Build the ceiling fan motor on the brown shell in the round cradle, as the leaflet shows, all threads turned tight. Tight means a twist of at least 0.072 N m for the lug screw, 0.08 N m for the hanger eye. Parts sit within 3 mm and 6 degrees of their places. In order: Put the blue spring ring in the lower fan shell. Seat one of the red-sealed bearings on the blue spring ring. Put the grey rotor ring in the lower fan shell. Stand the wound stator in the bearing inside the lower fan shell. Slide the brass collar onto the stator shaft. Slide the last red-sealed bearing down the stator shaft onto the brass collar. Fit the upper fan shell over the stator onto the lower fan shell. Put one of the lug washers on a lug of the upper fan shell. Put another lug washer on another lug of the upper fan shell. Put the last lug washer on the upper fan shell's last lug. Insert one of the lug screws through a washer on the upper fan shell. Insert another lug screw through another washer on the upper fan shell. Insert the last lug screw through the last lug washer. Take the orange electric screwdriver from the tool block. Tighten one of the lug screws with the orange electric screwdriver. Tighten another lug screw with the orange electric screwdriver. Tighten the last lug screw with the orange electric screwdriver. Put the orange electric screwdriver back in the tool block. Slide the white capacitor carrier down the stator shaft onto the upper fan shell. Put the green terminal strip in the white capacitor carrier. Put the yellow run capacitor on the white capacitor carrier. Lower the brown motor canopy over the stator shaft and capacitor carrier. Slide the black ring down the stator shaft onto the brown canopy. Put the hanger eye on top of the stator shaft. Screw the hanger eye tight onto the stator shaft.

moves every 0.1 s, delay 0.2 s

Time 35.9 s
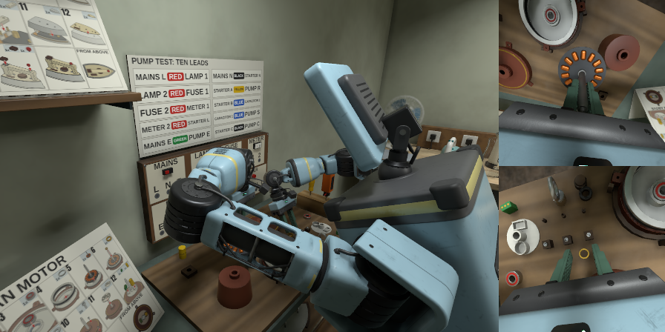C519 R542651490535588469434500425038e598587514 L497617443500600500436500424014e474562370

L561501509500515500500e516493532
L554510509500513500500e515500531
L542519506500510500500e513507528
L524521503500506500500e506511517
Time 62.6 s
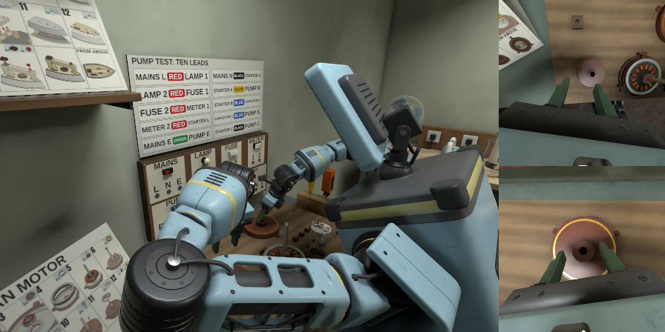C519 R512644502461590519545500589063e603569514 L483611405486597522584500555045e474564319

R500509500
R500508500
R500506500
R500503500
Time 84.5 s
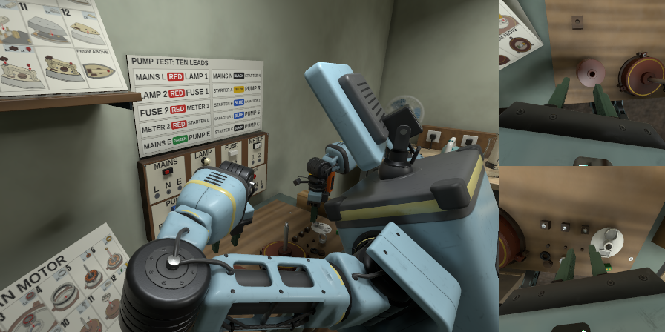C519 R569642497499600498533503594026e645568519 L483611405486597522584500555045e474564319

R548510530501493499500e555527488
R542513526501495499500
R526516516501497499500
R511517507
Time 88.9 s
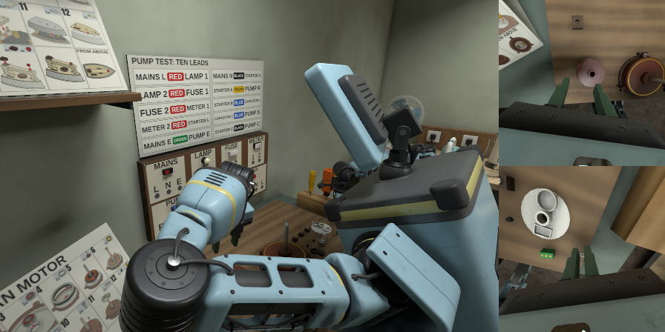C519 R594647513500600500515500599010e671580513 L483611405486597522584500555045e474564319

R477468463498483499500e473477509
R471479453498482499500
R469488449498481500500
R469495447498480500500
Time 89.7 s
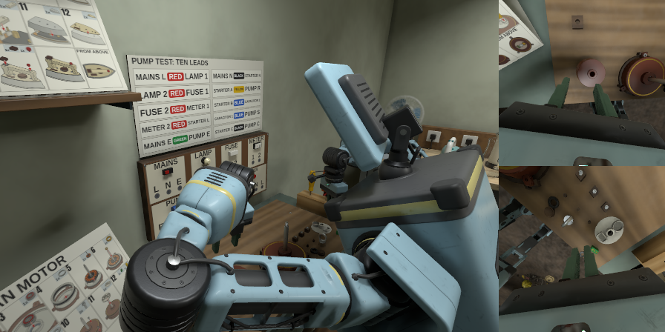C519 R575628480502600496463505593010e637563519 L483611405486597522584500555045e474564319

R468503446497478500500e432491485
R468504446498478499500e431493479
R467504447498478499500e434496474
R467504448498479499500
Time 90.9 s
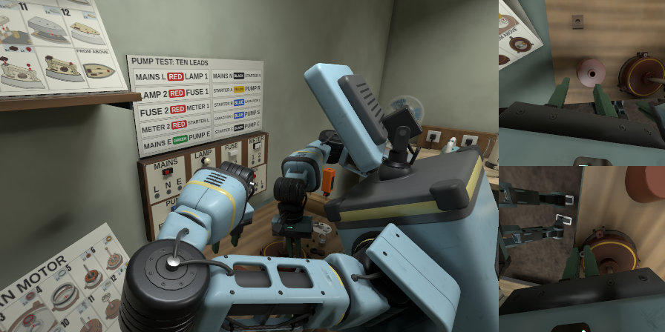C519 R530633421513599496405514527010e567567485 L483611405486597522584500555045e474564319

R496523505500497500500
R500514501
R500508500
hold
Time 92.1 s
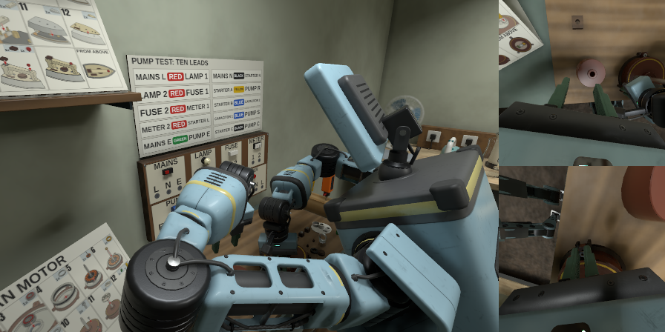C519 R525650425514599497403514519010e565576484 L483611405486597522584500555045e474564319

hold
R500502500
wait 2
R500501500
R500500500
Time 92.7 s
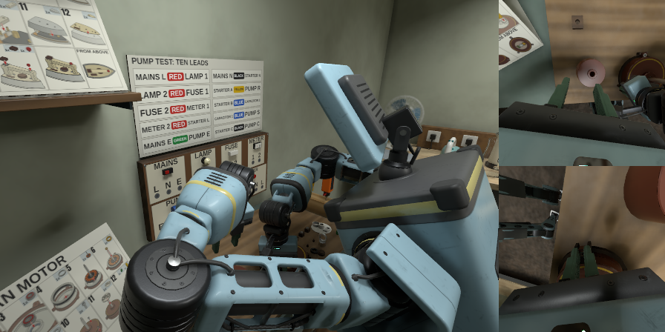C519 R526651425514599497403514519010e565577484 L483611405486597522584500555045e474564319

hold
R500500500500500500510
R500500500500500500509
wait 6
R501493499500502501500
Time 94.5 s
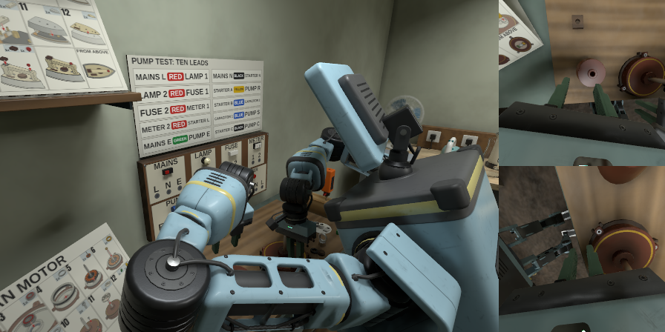C519 R537632424502599490439509579019e577559493 L483611405486597522584500555045e474564319

R512501539501543502500e534488522
R510503539502542502500e532488518
R510504540502542502504e530489514
R510505540503543501500
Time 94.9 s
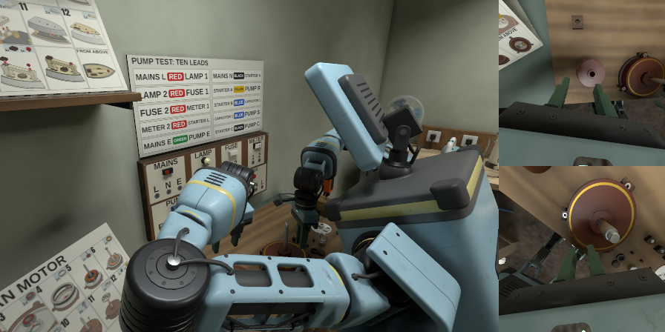C519 R542632441493599493499507600022e592554503 L483611405486597522584500555045e474564319

R510505542503543501500
R510505543503543501500
R511506543503543500500e523493507
R512507545504543499500
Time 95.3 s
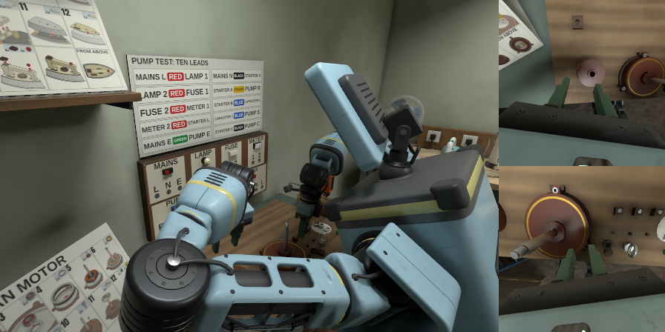C519 R546634459489599502558505581026e604551508 L483611405486597522584500555045e474564319

R512507548504542499503e522506511
R513509552503542499500e525517516
R514510556503539499500
R514510559502526499500
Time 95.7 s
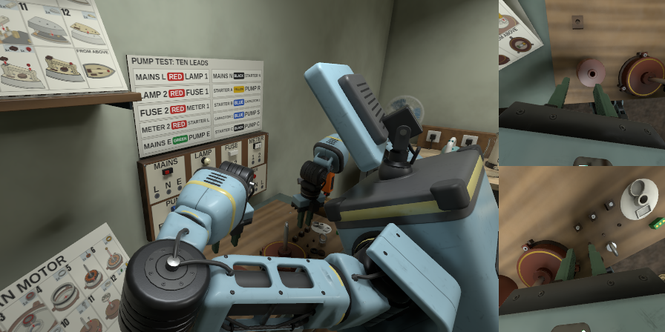C519 R551637479495599511595501531029e614553513 L483611405486597522584500555045e474564318

R512510558501511499500e531524514
R510512559501504499500
R509513560
R505513560
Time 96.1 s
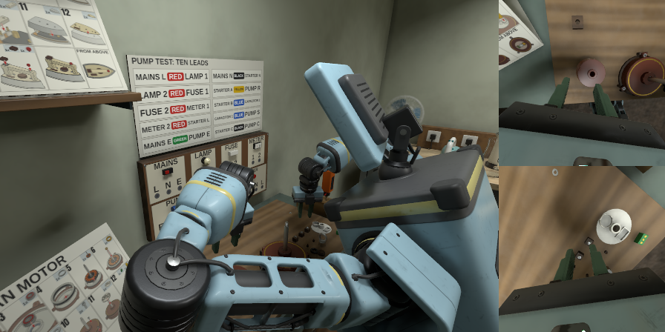C519 R556641502499599513600500506029e624560517 L483611405486597522584500555045e474564319

R500513557
R488514551
R478515542e475510500
R477513528
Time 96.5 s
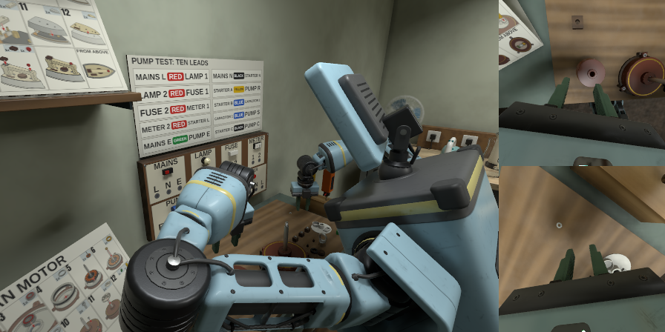C519 R556647529499599513600500506029e629569520 L483611405486597522584500555045e474564319

R482510516
R489506508
R494504503
R497502501
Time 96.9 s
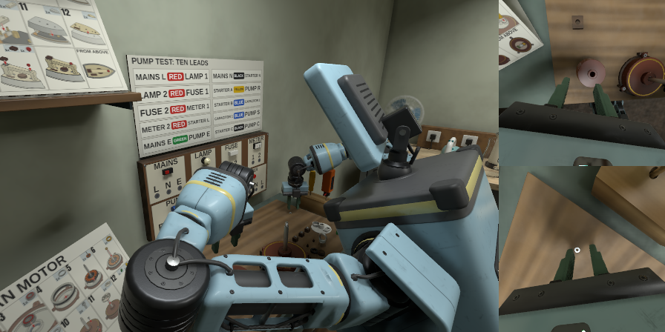C519 R549652538499599514600500506029e621572520 L483611405486597522584500555045e474564319

hold
hold
hold
R499502500
R498505500
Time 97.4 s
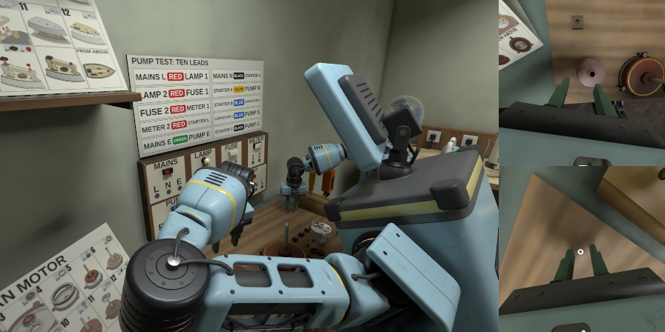C519 R548652539499599514600500506029e620572520 L483611405486597522584500555045e474564319

R497508499
R496510499
R497509499
R499506499
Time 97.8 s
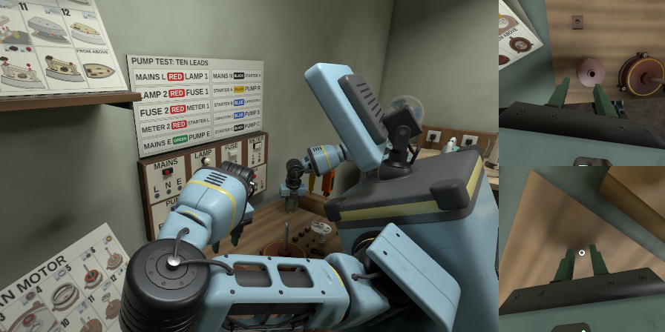C519 R547655538499599514600500506029e619573520 L483611405486597522584500555045e474564319

R500503500
R500502500
hold
hold
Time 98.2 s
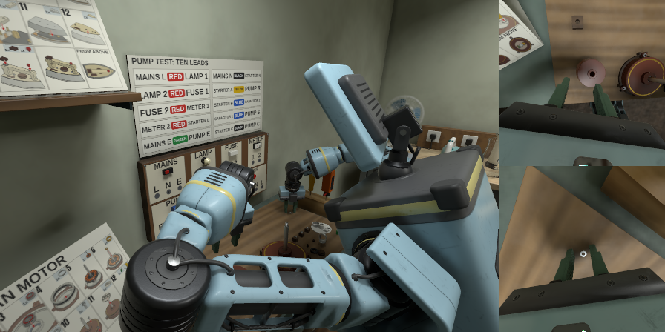C519 R546657538499599514600500506029e618575520 L483611405486597522584500555045e474564319

R501502500500500499484
hold
hold
hold
R501502500500500500487
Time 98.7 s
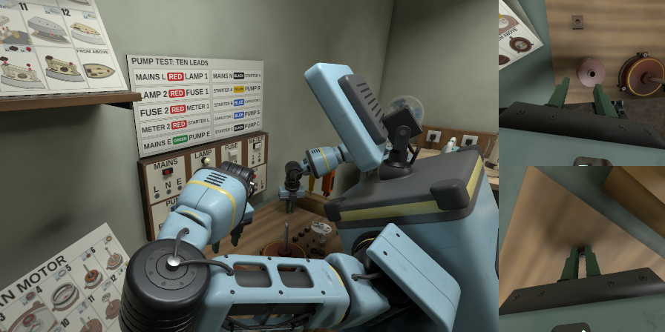C519 R546657538499599514600500506013e618575519 L483611405486597522584500555045e474564319

hold
hold
hold
hold
hold
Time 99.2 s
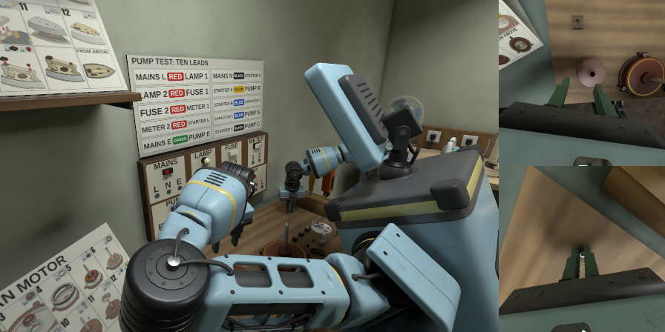C519 R546657538499599514600500506010e618575520 L483611405486597522584500555045e474564319

R501495500500499500500
R501486500499495499500
R499475496499481499500
R499471491500466500500
R499477482500459500500e516487500
R500486474499457499500
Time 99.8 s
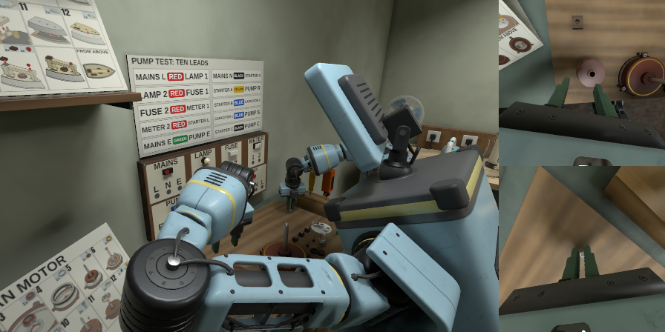C519 R546651537498599513598499519010e620572520 L483611405486597522584500555045e474564319

R500492471499456499500
R500496472500456499500
R500496473500457500500
R501497473499456500500e506498500
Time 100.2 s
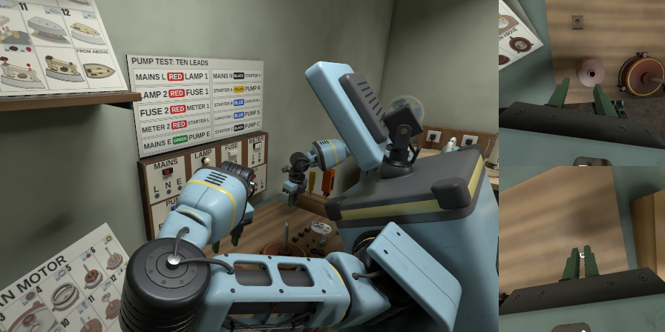C519 R546644527491599510568499574010e626569520 L483611405486597522584500555045e474564319

R501498473499456500500e504499500
R500498474500456500500
R500498475500456500500
R501498476500456500500
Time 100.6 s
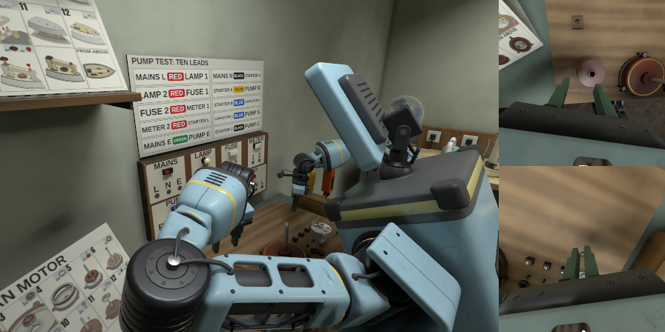C519 R547643514486599502501498600010e629569520 L483611405486597522584500555045e474564319

R502498475499456500500e498501500
R502499475499457500500e496501500
R501499476500456500500e495501500
R502499476500456500500e493503500
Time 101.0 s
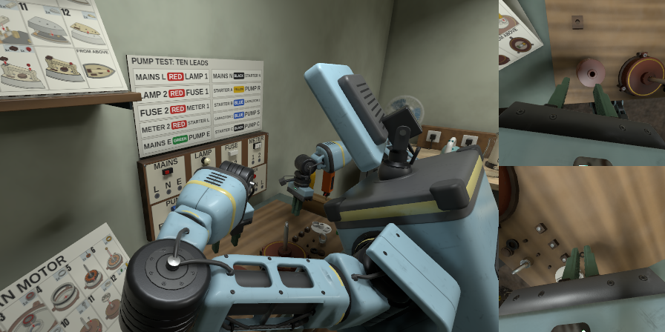C519 R547641504487599493440497580010e628570520 L483611405486597522584500555045e474564319

R502499476500456500500e490501499
R502499476499456500500
R502499476499456500500
R503499477499457500500
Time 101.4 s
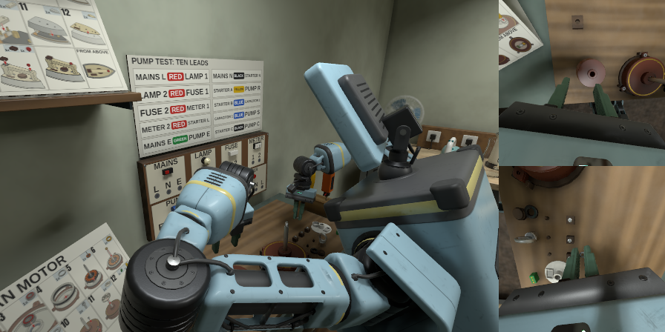C519 R548641493493599488404496526010e624571520 L483611405486597522584500555045e474564319

R503499477499457501500e486500498
R503499476499456501500e483499496
R503499475499456500500e482499496
R502499475499456500500
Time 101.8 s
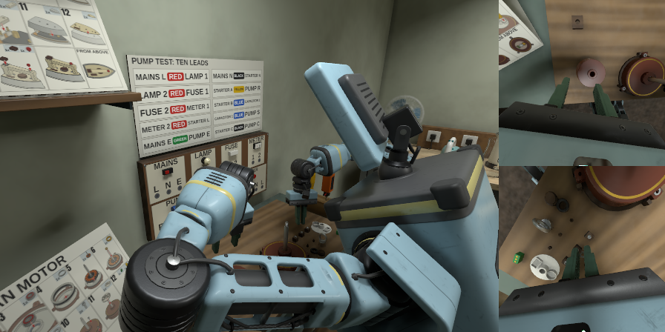C519 R549641483501599485408495462010e618572519 L483611405486597522584500555045e474564319

R502499475499456500500
R502500474499457500500
R502500472499457500500e476500492
R502500470499456500500e473497489
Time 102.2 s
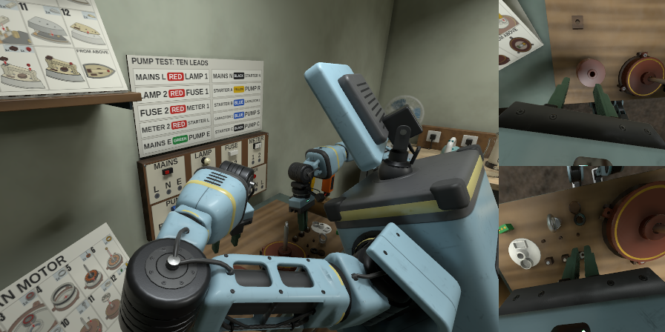C519 R550640472510599488450495414010e609573517 L483611405486597522584500555045e474564319

R502500468499456500500e472499488
R502502468499459500500e472502487
R502508476499473500500e479505490
R501511486499487500500e488503494
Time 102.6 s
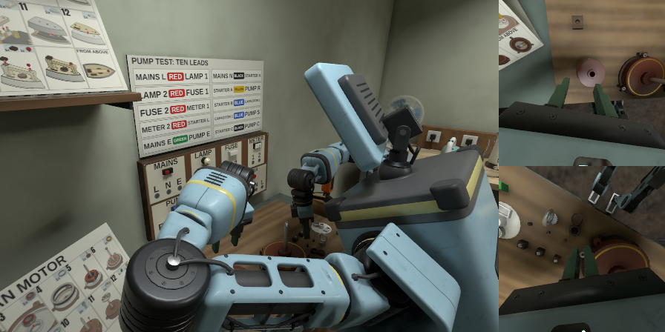C519 R551641459516599496513494401010e597573512 L483611405486597522584500555045e474565319

R501512494500495500500e493505497
R500507498
hold
R500500500
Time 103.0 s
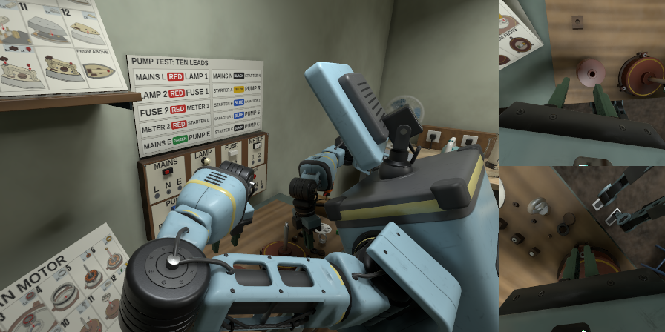C519 R552644454516599499532494405010e594574510 L483611405486597522584500555045e474564319

hold
hold
R499503501
R499507501
R499510500
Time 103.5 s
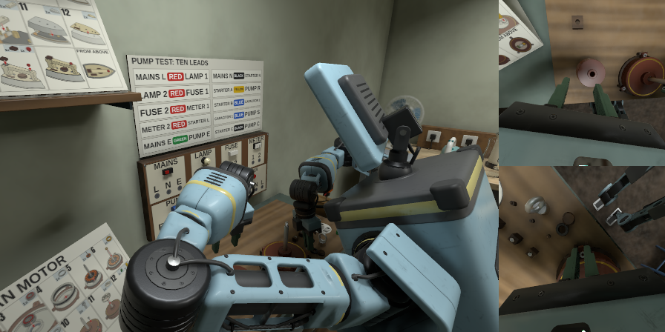C519 R552645454516599499532494405010e593575510 L483611405486597522584500555045e474564319

R499511500
R500509500
R500506500
hold
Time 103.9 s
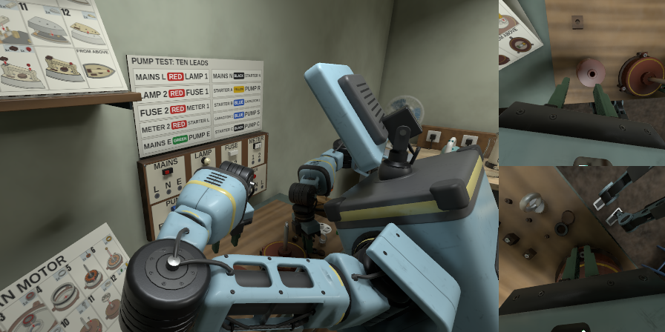C519 R551650454516599499532494405010e593577510 L483611405486597522584500555045e474564319

R500501500
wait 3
R499500500
hold
R500500500500500500510
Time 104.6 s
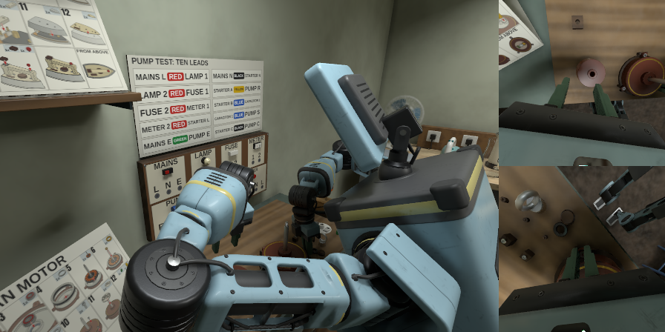C519 R551650454516599499532494405010e593578510 L483611405486597522584500555045e474564319

R500500500500500500509
hold
hold
hold
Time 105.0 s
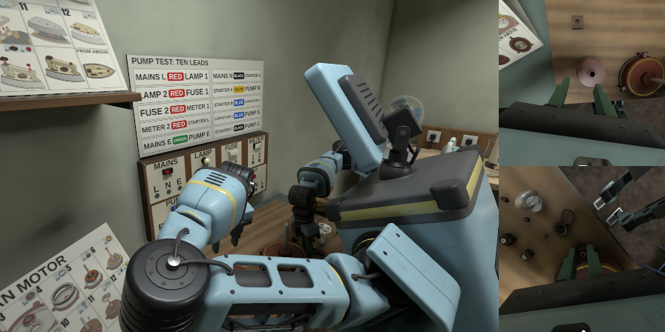C519 R551650454516599499532494405019e592578510 L483611405486597522584500555045e474564319

hold
R499493500
R499486503500502501500
R501482518500507502500
R505482534500512503497
R510488547501517505500e548492520
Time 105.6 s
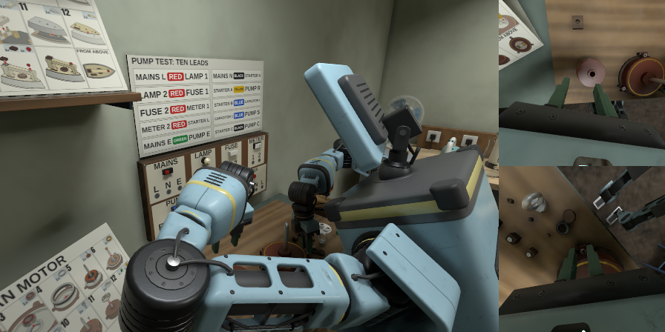C519 R551646457514599499527495404019e596575512 L483611405486597522584500555045e474564319

R513494553502520506497e553494518
R514498557502521506500
R514501556503520505500
R514505553503517504500
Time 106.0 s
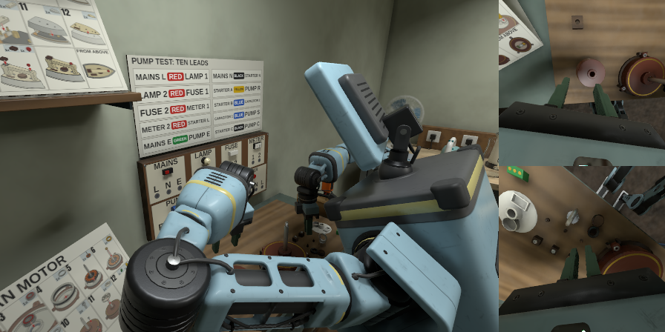C519 R556642478505600497500497400014e618573519 L483611405486597522584500555045e474564318

R512506546503513503500
R508510530502508502500
R504513514
R501511504
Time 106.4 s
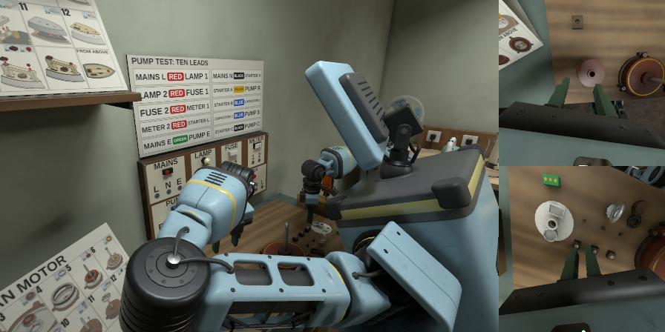C519 R561645497500600500481500402014e633577521 L483611405486597522584500555045e474564318

R500507501
hold
hold
hold
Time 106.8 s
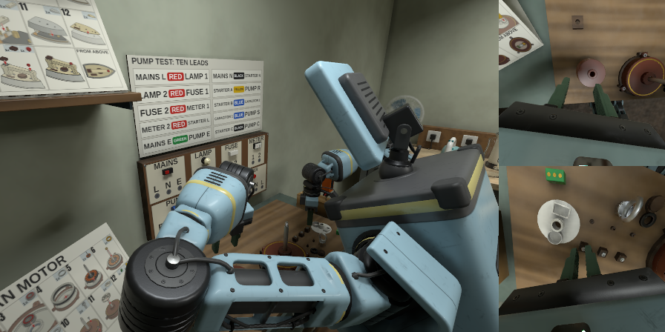C519 R561648499500600500480500402014e633578522 L483611405486597522584500555045e474564318

R499503499
R499506499
R499509500e496501500
R499510500e496502500
R499509500e497502500
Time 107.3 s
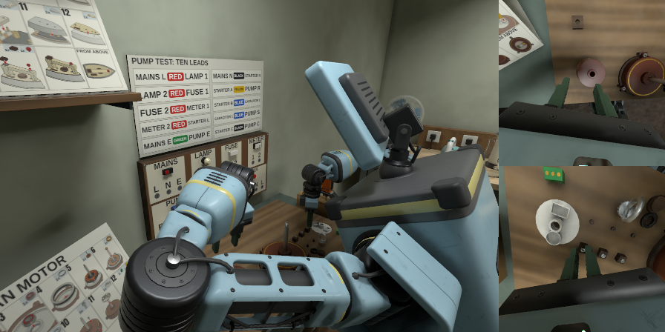C519 R561650498500600500480500402014e632579522 L483611405486597522584500555045e474564319

R499506500
R500505500
hold
hold
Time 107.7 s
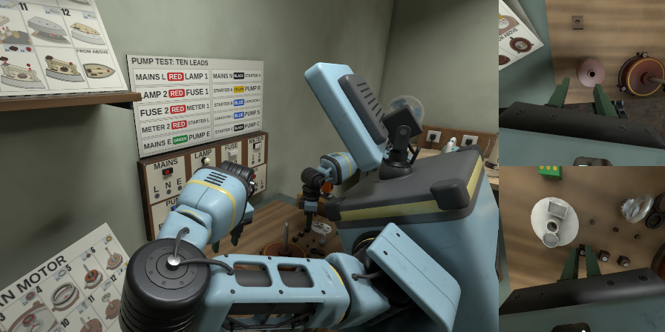C519 R560653498500600500480500402014e632579522 L483611405486597522584500555045e474564319

R500501500500500500486
hold
hold
hold
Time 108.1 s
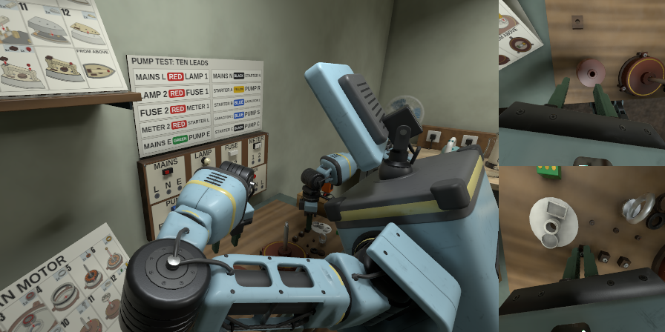C519 R560653498500600500480500402008e632580522 L483611405486597522584500555045e474564319

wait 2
R500495500
R500486500
R499470500500497500500
R499458496500492500500
R495460481500488500500
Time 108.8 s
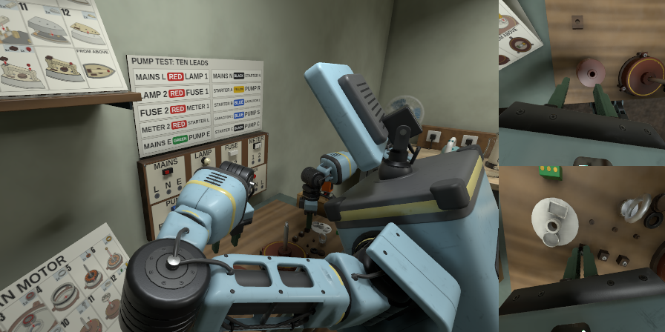C519 R560649498500600500481500402008e632577521 L483611405486597522584500555045e474564319

R491471464500485500500e480483496
R488485451500483499500e468485495
R488497446499483499500e461491493
R488504444499483500500e459496492
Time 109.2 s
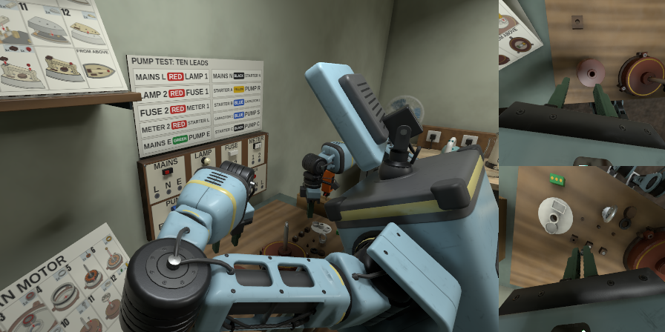C519 R558634488499600501500501400008e625570520 L483611405486597522584500555045e474564319

R488506445499484501500e457498489
R489508449500486501500
R490510457500490500500
R494513472499494500500
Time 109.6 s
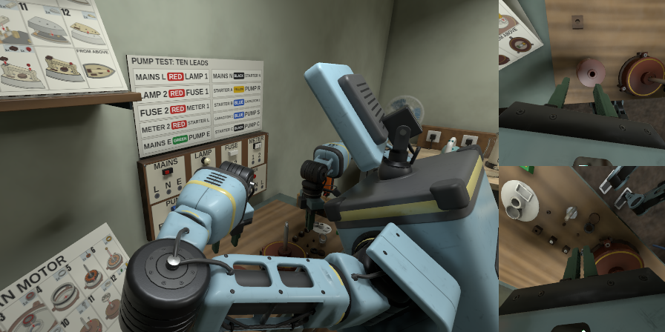C519 R554636467500600500522500402008e611569517 L483611405486597522584500555045e474564319

R497514487
R500511496
R500507499
R500503500
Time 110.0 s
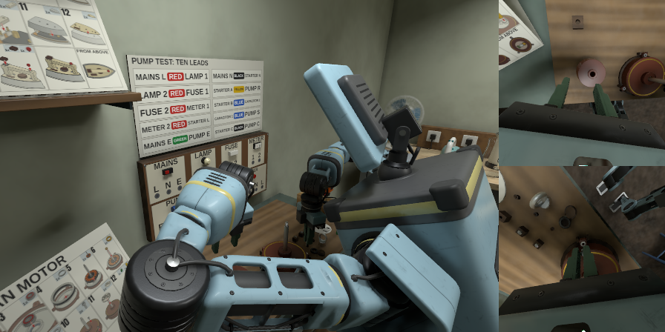C519 R551641454500600500532500405008e599571512 L483611405486597522584500555045e474564319

hold
hold
hold
R500503500
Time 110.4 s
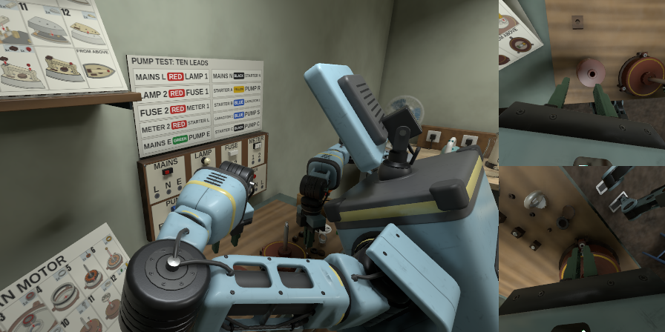C519 R551643453500600500531500405008e598572512 L483611405486597522584500555045e474564319

R500506500
R500508500
R500508501
R500506501
R500504500
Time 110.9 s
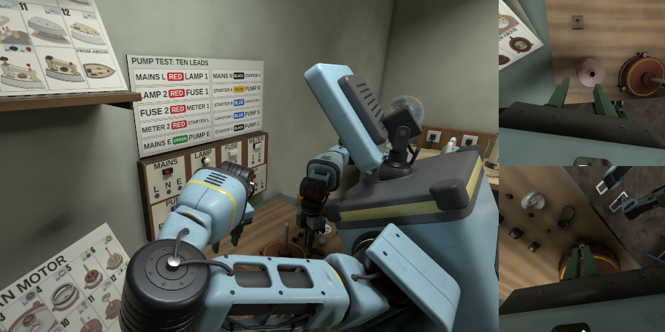C519 R551645453500600500531500405008e598574513 L483611405486597522584500555045e474564319

hold
hold
hold
R500501500
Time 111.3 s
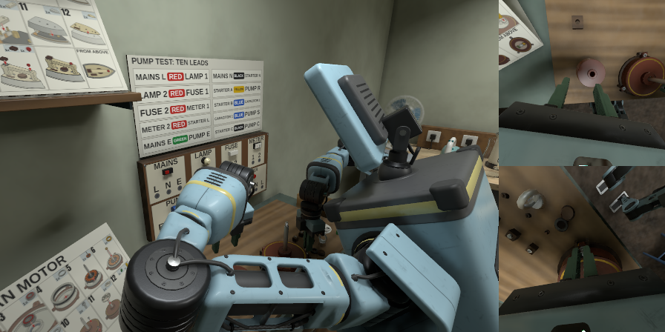C519 R551647454500600500531500405008e598575513 L483611405486597522584500555045e474564319

hold
R500502500
R500503500
R500503500
R500503500
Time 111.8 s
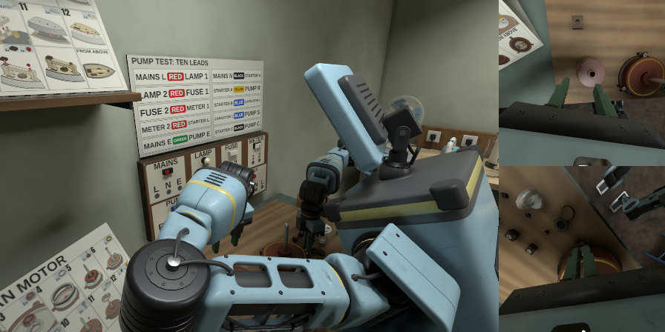C519 R551647454500600500531500405008e598575513 L483611405486597522584500555045e474564319

R500504500
R501505500
R501504500
R500503500e499498499
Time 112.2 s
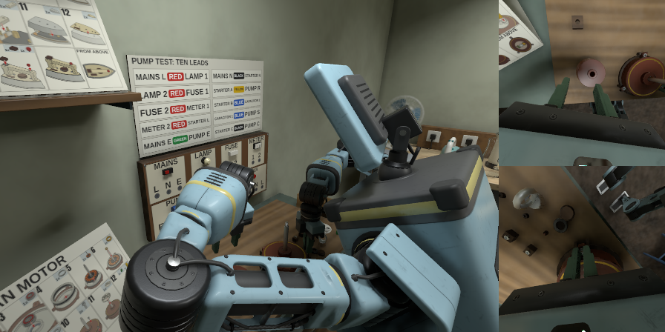C519 R551649454500600500531500405008e597576513 L483611405486597522584500555045e474564319

R500502500
R500500500
hold
hold
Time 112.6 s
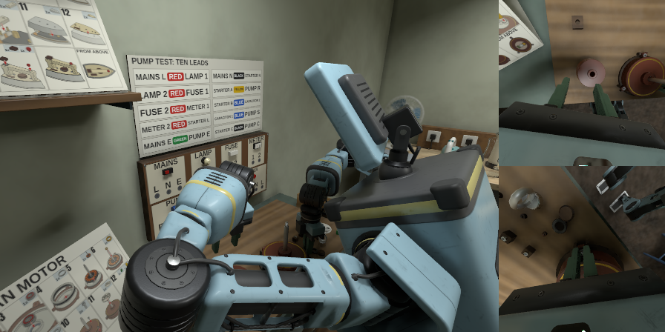C519 R551650453500600500531500405008e597576512 L483611405486597522584500555045e474564319

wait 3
R500500500500500500510
R500500500500500500508
hold
hold
